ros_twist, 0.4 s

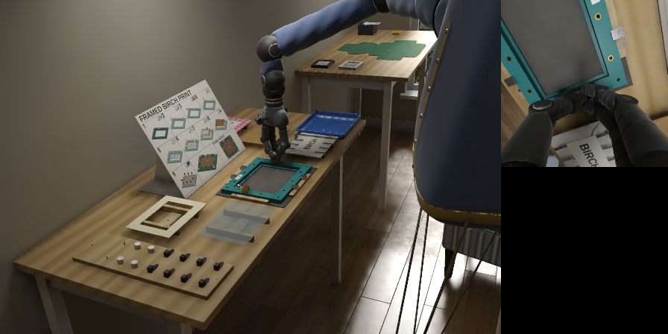R 601 -543 53, -1 0 -100, 79 -62 -1, 0, tips 0 -8 176, 15 5 177, -15 5 177. Base. Camera 228 1042 773, 26 -87 -43, -96 -26 -6

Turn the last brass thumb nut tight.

twist: {linear: {x: 0.001, y: -0.002, z: 0.013}, angular: {x: -0.01, y: 0.00, z: 0.08}}
gripper: {position: 0.000}
thumb: {thumb_x: 0.000, thumb_y: 0.000, thumb_z: 0.000}
index: {index_x: 0.000, index_y: 0.000, index_z: 0.000}
middle: {middle_x: 0.000, middle_y: 0.000, middle_z: 0.000}
cmd_vel: {linear: {x: 0.000, y: 0.000}, angular: {z: 0.000}}
